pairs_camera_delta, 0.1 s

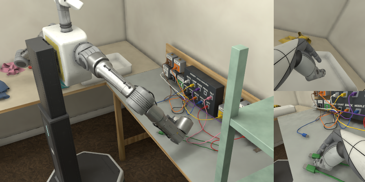R 165 220 1752, -55 53 64, 42 -48 77, 6, tips 16 34 134, 17 66 136, 7 47 80, -11 43 71. L -322 -283 2304, 84 26 47, 31 48 -82, 13, tips 15 -30 134, 16 -71 135, 7 -47 80, -11 -43 71. Base. Camera 1916, -4 -86 -52

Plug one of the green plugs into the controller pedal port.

R: position x=+0 y=+0 z=+0 grip=-6 thumb thumb_x=+0 thumb_y=+4 thumb_z=+0 index index_x=+0 index_y=-6 index_z=+0 middle middle_x=+0 middle_y=-1 middle_z=+0 ring ring_x=+0 ring_y=+0 ring_z=-1 | L: position x=+0 y=+0 z=+0 rotation rx=-0.1 ry=+0.1 rz=-0.1 grip=+1 thumb thumb_x=+0 thumb_y=+0 thumb_z=+0 index index_x=+0 index_y=+1 index_z=+0 middle middle_x=-1 middle_y=+0 middle_z=+0 ring ring_x=+0 ring_y=+0 ring_z=-1 | base forward=+0 left=+0 turn_left=+0.0
